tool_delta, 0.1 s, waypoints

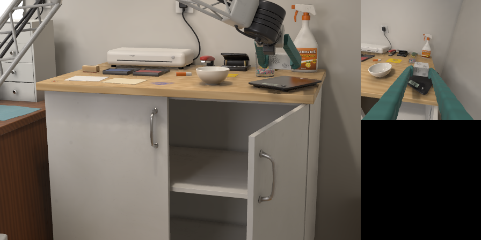R 326 238 1898, 26 36 90, 96 1 -28, 74. Camera 717, 0 22 97, 100 1 0

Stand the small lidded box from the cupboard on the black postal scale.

R505510529498502500497
